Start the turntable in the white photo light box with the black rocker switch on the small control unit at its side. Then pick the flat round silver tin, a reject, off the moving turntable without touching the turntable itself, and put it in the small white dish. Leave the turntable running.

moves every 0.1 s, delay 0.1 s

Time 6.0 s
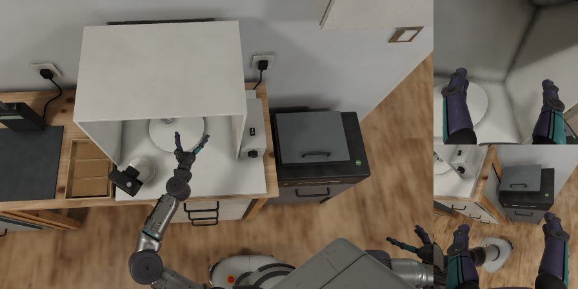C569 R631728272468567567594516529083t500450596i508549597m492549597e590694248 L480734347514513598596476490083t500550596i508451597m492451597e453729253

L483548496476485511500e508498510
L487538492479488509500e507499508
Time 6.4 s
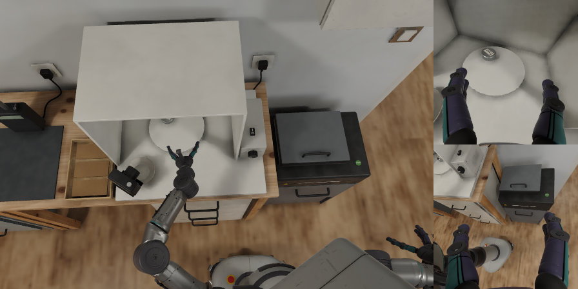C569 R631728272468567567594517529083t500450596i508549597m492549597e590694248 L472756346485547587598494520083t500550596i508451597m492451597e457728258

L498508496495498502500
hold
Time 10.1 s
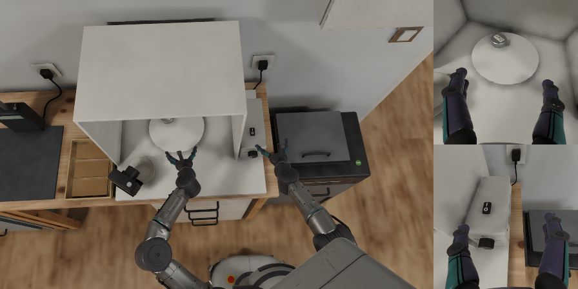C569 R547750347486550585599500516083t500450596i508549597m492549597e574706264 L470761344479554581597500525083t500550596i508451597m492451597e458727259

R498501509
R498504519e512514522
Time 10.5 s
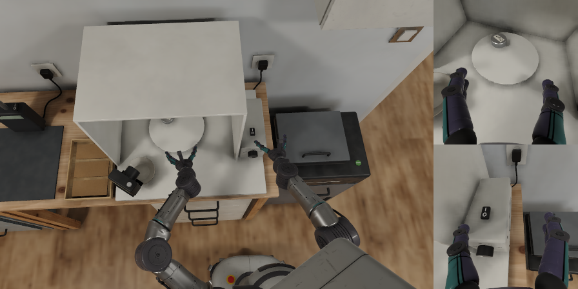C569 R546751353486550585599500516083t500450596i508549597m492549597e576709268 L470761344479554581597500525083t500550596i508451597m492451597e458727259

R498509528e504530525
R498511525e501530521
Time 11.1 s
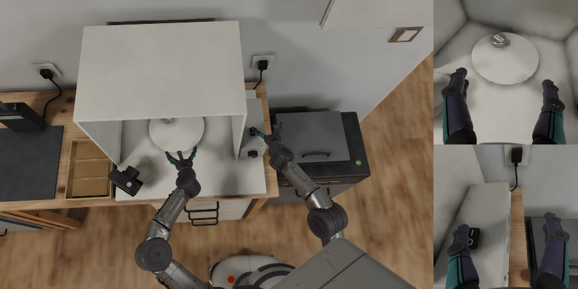C569 R545758367487550586599500515083t500450596i508549597m492549597e578726282 L470761344479555581597500525083t500550596i508451597m492451597e458727259

R499508502
R500507500
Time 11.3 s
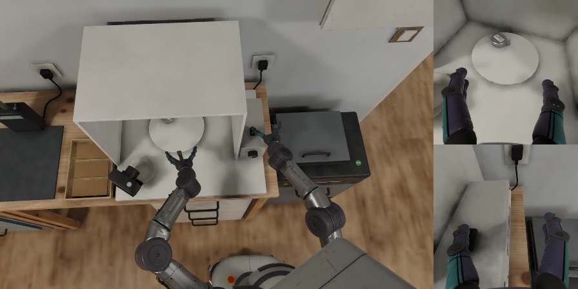C569 R545760368487550586599500515083t500450596i508549597m492549597e577729283 L470761344479554581597500525083t500550596i508451597m492451597e458728259

R500506500
R500505500
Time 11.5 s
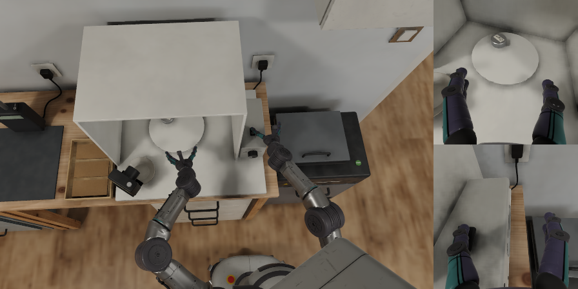C569 R545761368487550586599500515083t500450596i508549597m492549597e577730283 L470761344479554581597500525083t500550596i508451597m492451597e458728259

hold
R500503499
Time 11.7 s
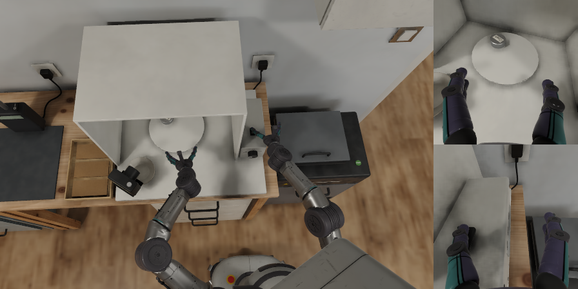C569 R545762368486549586599501515083t500449596i508549597m492549597e577730283 L470761344479554581597500525083t500550596i508451597m492451597e458727259

hold
hold
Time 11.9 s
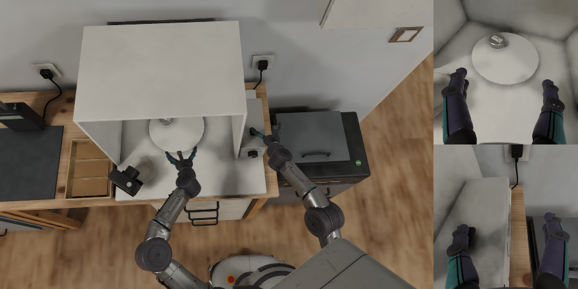C569 R545762368486549586599501515083t500449596i508549597m492549597e577730283 L470761344479554581597500525083t500550596i508451597m492451597e458728259

hold
R502493495
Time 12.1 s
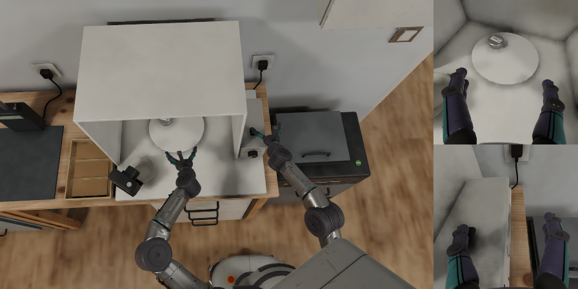C569 R545762368486549586599501515083t500449596i508549597m492549597e577730283 L470761344479554581597500525083t500550596i508451597m492451597e458728259

R504484488t500501501
R508478479t500501500
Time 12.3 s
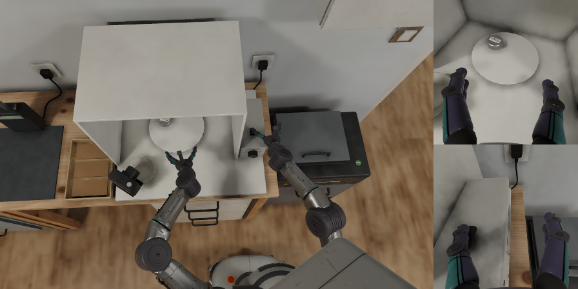C569 R546760367486550586599501515083t500450596i508549597m492549597e577729283 L470761344479555581597500525083t500550596i508451597m492451597e458728259

R511478471
R513483469
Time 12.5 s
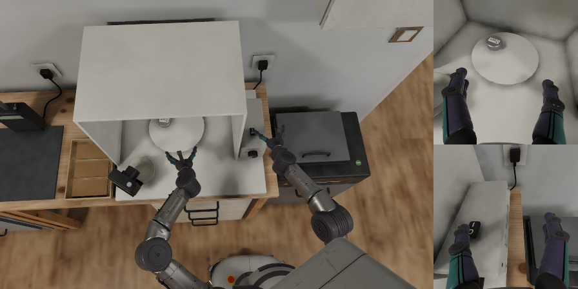C569 R548755361487549586599500515083t500451596i508549597m492549597e579721279 L470761344479554581597500525083t500550596i508451597m492451597e458728259

R513489470t500499500
R512493473e503477477
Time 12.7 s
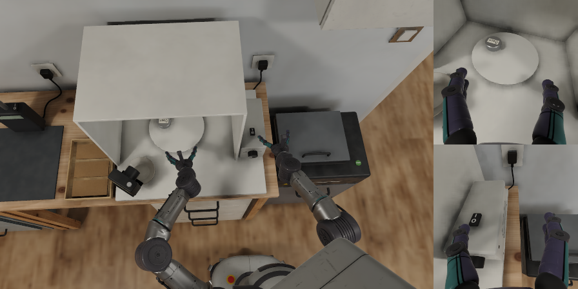C569 R550752355487549586599500515083t500451596i508549597m492549597e579712273 L470761344479554581597500525083t500550596i508451597m492451597e458728259

R509496478e511484486
R505499488
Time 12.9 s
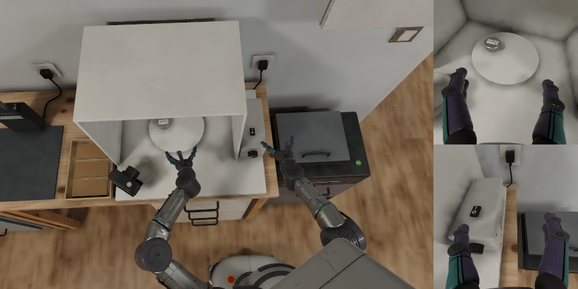C569 R553750349487549586599500515083t500450596i508549597m492549597e579707267 L470761344479554581597500525083t500550596i508451597m492451597e458728259

hold
hold
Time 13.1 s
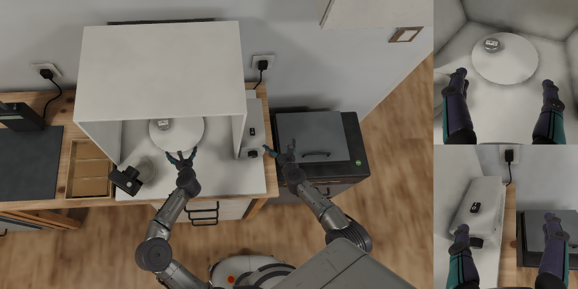C569 R554750347487549586599500515083t500450596i508549597m492549597e581704266 L470761344479554581597500525083t500550596i508451597m492451597e458727259

hold
hold
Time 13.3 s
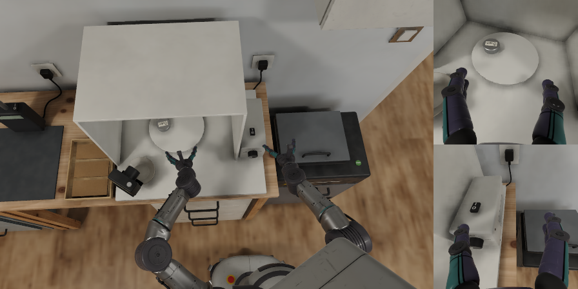C569 R554750347487550586599500515083t500450596i508549597m492549597e581704266 L470761344479554581597500525083t500550596i508451597m492451597e458727259

hold
hold
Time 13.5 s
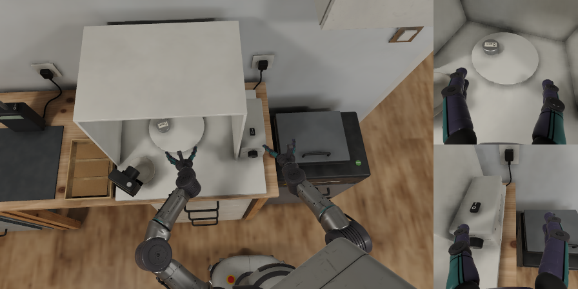C569 R554750347487550586599500515083t500450596i508549597m492549597e581704266 L470761344479554581597500525083t500550596i508451597m492451597e458727259

hold
hold
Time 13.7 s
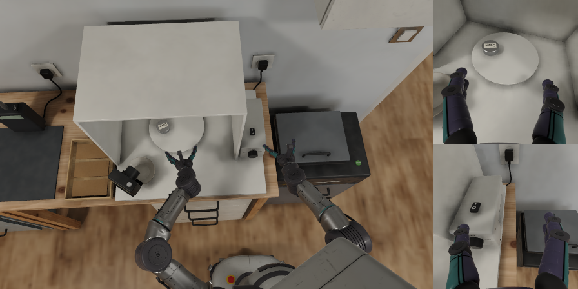C569 R554750347487550586599500515083t500450596i508549597m492549597e581704266 L470761344479554581597500525083t500550596i508451597m492451597e458727259

hold
hold
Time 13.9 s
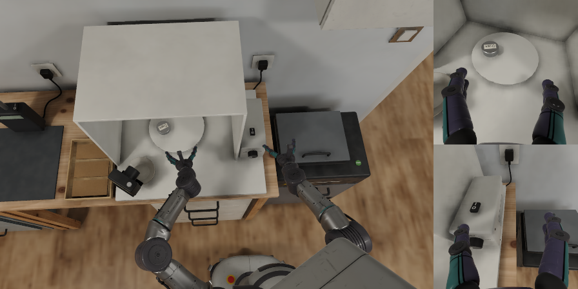C569 R554750347487550586599500515083t500450596i508549597m492549597e581705266 L470761344479554581597500525083t500550596i508451597m492451597e458727259

hold
hold
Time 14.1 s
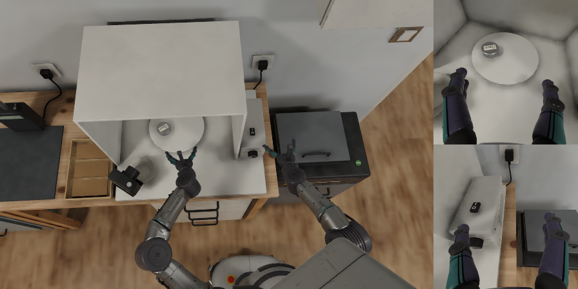C569 R554750347487550586599500515083t500450596i508549597m492549597e581705266 L470761344479554581597500525083t500550596i508451597m492451597e458727259

hold
hold
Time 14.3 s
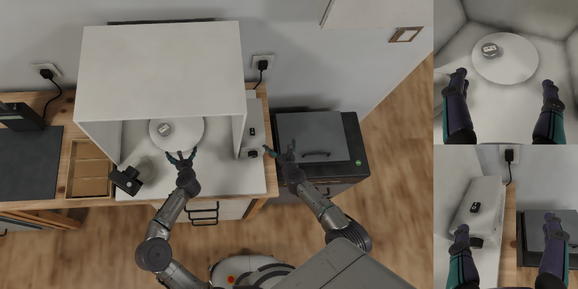C569 R554750347487550586599500515083t500450596i508549597m492549597e581705266 L470761344479554581597500525083t500550596i508451597m492451597e458727259

hold
hold
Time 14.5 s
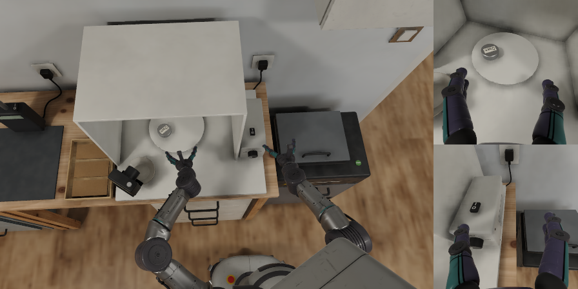C569 R554750347487550586599500515083t500450596i508549597m492549597e581705266 L470761344479554581597500525083t500550596i508451597m492451597e458727259

hold
hold
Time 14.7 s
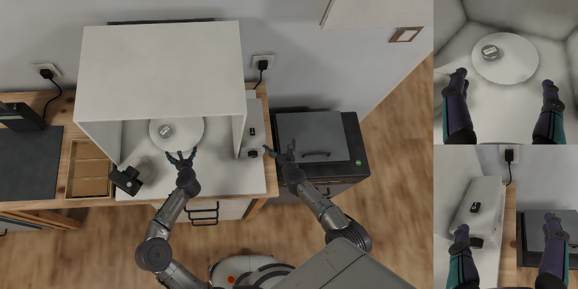C569 R554750347487550586599500515083t500450596i508549597m492549597e581705266 L470761344479554581597500525083t500550596i508451597m492451597e458727259

hold
hold
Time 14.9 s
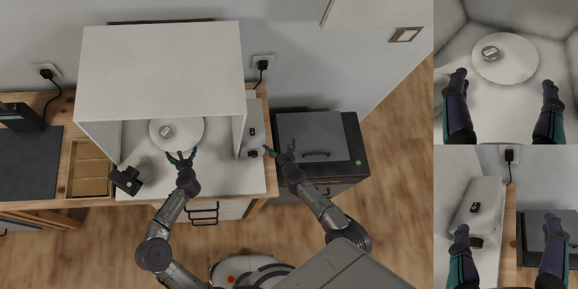C569 R554750347487550586599500515083t500450596i508549597m492549597e581705266 L470761344479554581597500525083t500550596i508451597m492451597e458727259

hold
hold
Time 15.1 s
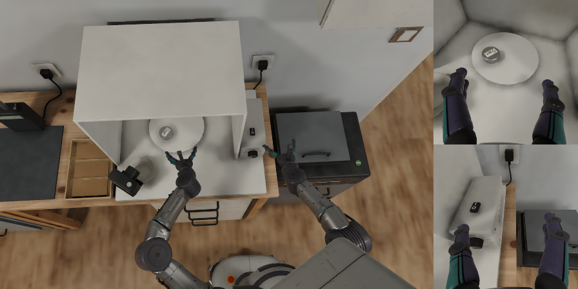C569 R554750347487550586599500515083t500450596i508549597m492549597e581705266 L470761344479554581597500525083t500550596i508451597m492451597e458727259

hold
hold
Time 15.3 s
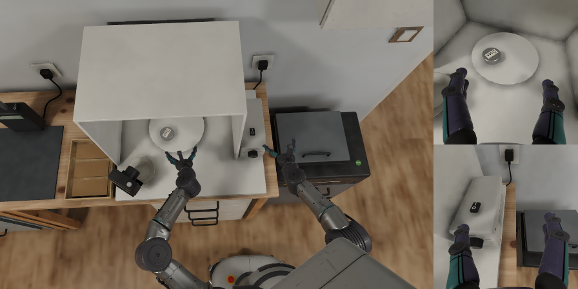C569 R554750347487550586599500515083t500450596i508549597m492549597e581705266 L470761344479554581597500525083t500550596i508451597m492451597e458727259

hold
hold
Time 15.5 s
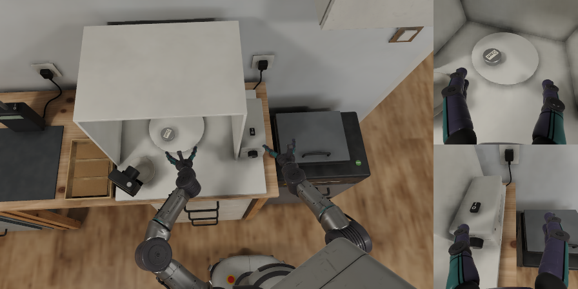C569 R554750347487550586599500515083t500450596i508549597m492549597e581705266 L470761344479554581597500525083t500550596i508451597m492451597e458727259

hold
hold
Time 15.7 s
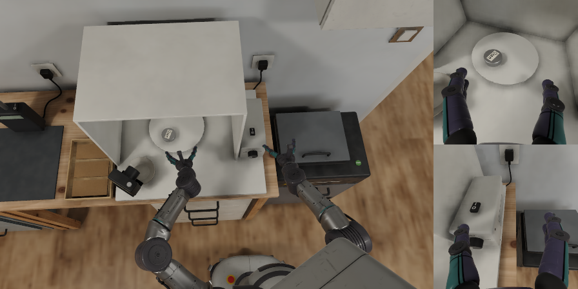C569 R554750347487550586599500515083t500450596i508549597m492549597e581705266 L470761344479554581597500525083t500550596i508451597m492451597e458727259

L496505508501500501500t500499500i500501500m500501500
L492510518502500502500t500495500i500505500m500505500
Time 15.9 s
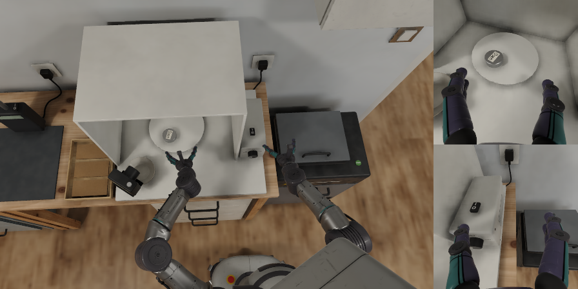C569 R554750347487550586599500515083t500450596i508549597m492549597e581705266 L470761345479554581597500525083t500550596i508451597m492451597e458727259

L490515525503501503500
L488519528503501503500t500495500i500504500m500504500
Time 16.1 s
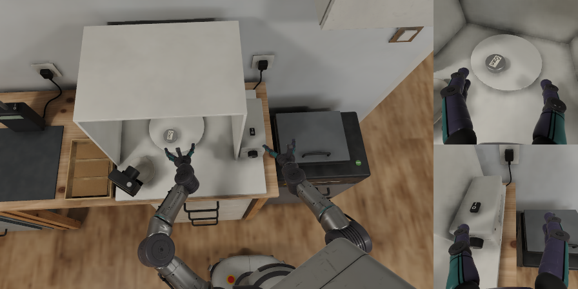C569 R554750347487550586599500515083t500450596i508549597m492549597e581705266 L468764350478552582597501525081t500547596i508454597m492454597e460729262

L488521528503500503500t500496501i500502501m500502501
L489522526503500502500t500501500i500501500m500501500
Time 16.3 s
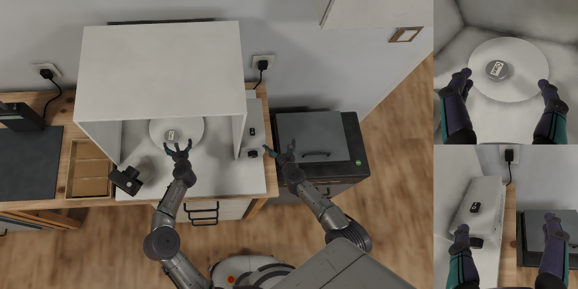C569 R554750347487550586599500515083t500450596i508549597m492549597e581705266 L465769356477550584597503524076t500544596i508456597m492456597e462732266

L490522522503500502500t500500501i500501500m500501500
L492521518502500502500t500495501i500505501m500505501
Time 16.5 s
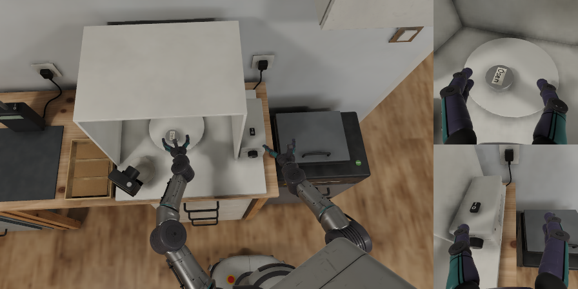C569 R554750347487550586599500515083t500450596i508549597m492549597e581705266 L463774362477548585597504524075t500544597i508457597m492457597e466737271

L496519514t500500499i500500499m500500499
L498516510501500501500t500498500i500501500m500501500
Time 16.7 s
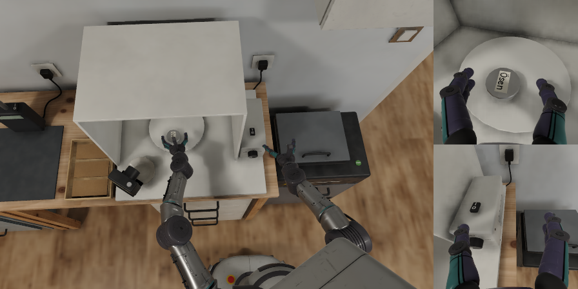C569 R554750347487550586599500515083t500450596i508549597m492549597e581705266 L461778365476547585597505524071t500542597i508459598m492459598e470742275

L501513506t500494501i500504501m500504501
L503511503t500499500i500502500m500502500
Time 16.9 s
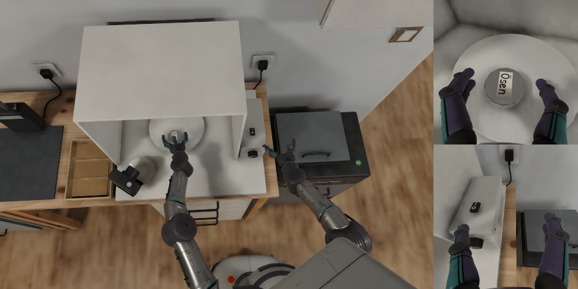C569 R554750347487550586599500515083t500450596i508549597m492549597e581704266 L461782367476546585597506524071t500542597i508459597m492459597e473746277

L504507501t500497499i500504499m500504499
L505504501t500495499i500506499m500506499
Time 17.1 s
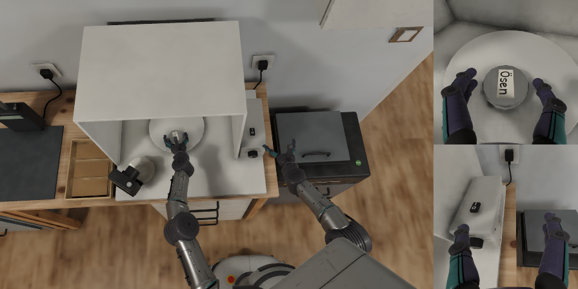C569 R554750347487550586599500515083t500450596i508549597m492549597e581705266 L462784368476546586597506524066t500539597i508461598m492461598e474748278

L505502501t500491499i500509499m500509499
L505500500t500491500i500510500m500510500
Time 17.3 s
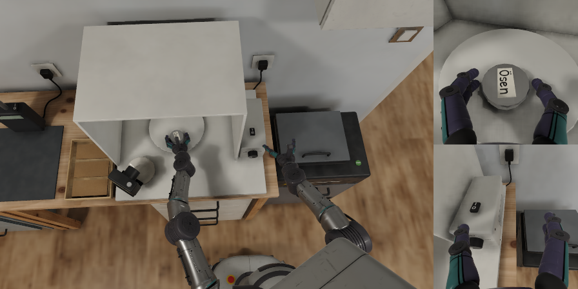C569 R554750347487550586599500515083t500450596i508549597m492549597e581705266 L463785368476546585597506524059t500536597i508465597m492465597e475748278

L505500500t500493500i500511500m500511500
L505500501t500494500i500507500m500507500
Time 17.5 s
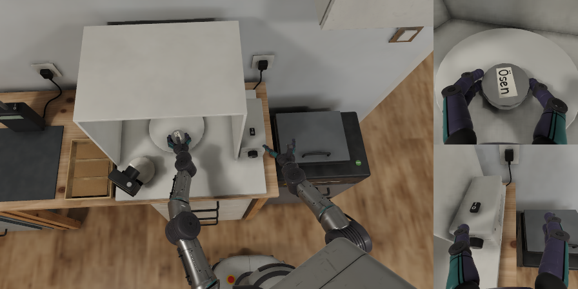C569 R554750347487550586599500515083t500450596i508549597m492549597e581705266 L464785368476546586597506524048t500531596i508471597m492471597e475748278

L505500501t500503500i500501500m500501500
L504500502t500498500i500503500m500503500
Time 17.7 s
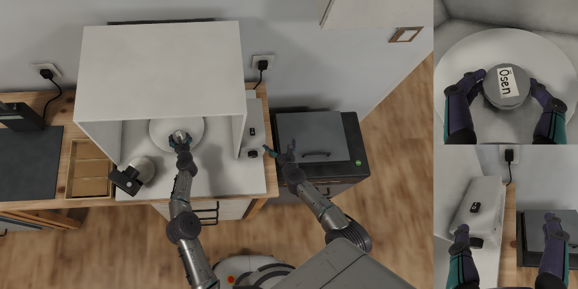C569 R554750347487550586599500515083t500450596i508549597m492549597e581705266 L465785368476546586597506524047t500531597i508472597m492473597e476748279

L504499502t500492499i500506499m500506499
L505499502t500489499i500507499m500507499
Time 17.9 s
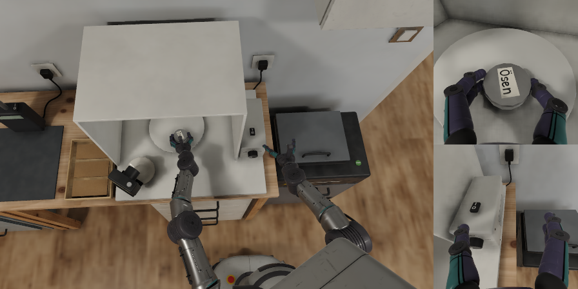C569 R554750347487550586599500515083t500450596i508549597m492549597e581705266 L466785369476546585597506524048t500532597i508472597m492473597e477749279

L505496502t500488499i500510499m500510499
L503492501t500488499i500511499m500511499
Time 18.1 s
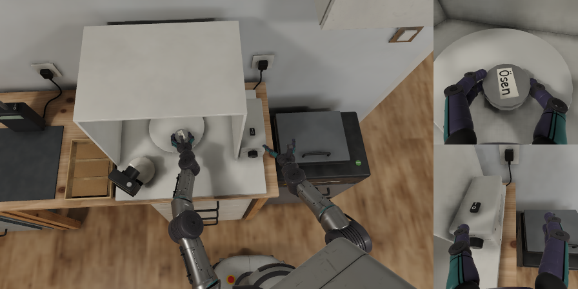C569 R554750347487550586599500515083t500450596i508549597m492549597e581705266 L467785369476546585597506524046t500531596i508473597m492473597e477749279

L501484499i500508499m500513498
L499478497t500488499m500515498
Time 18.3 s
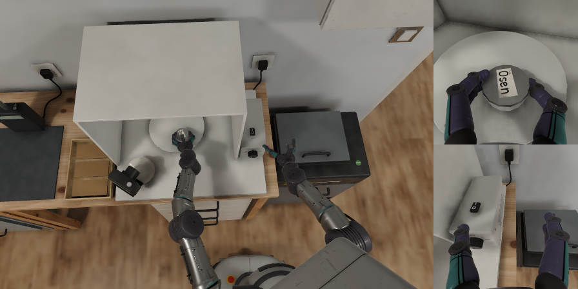C569 R554750347487550586599500515083t500450596i508549597m492549597e581705266 L468782370476546586597506524043t500530596i508477597m492473597e478748279

L497478494t500488498i500505499m500514498
L495481492
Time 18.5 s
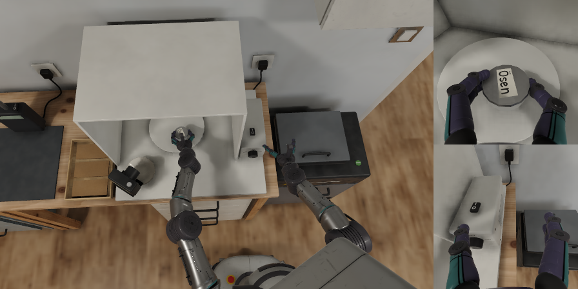C569 R554750347487550586599500515083t500450596i508549597m492549597e581705266 L467777369476546586597506524043t500530596i508477597m492473597e476745279

L496488494
hold
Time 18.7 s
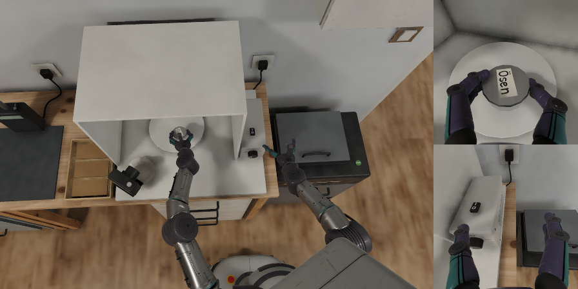C569 R554750347487550586599500515083t500450596i508549597m492549597e581705266 L466774367476546586597506524043t500529596i508477596m492473597e474741277

hold
hold
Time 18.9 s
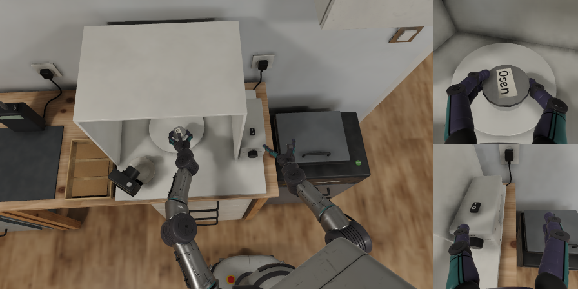C569 R554750347487550586599500515083t500450596i508549597m492549597e581705266 L466773367476546586597506524043t500529596i508477596m492473597e473740276

R500499499
hold
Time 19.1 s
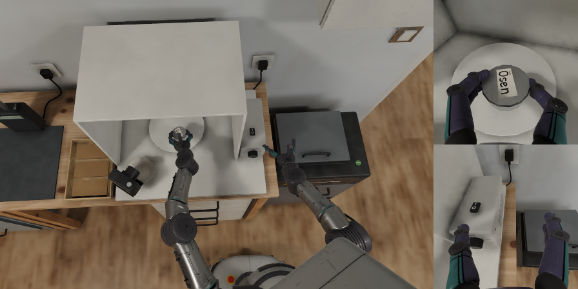C569 R554750347487550586599500515083t500450596i508549597m492549597e581705266 L466773367476546585597506524043t500529596i508477596m492473597e473740276

hold
hold
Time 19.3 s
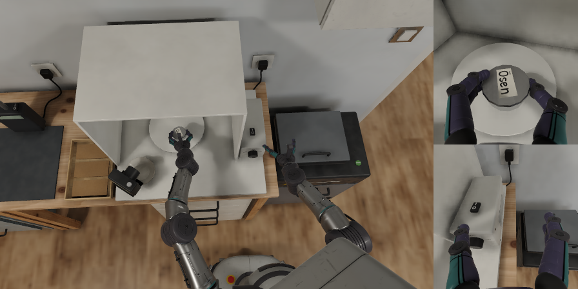C569 R554750347487550586599500515083t500450596i508549597m492549597e581704265 L466773367476546585597506524043t500529596i508477596m492473597e473740276

hold
hold
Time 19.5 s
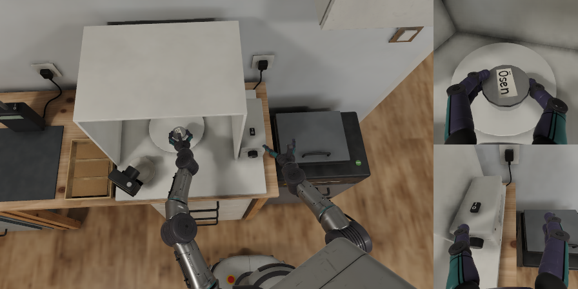C569 R554750347487550586599500515083t500450596i508549597m492549597e581704265 L466773367476546585597506524043t500529596i508477596m492473597e473740276

hold
hold
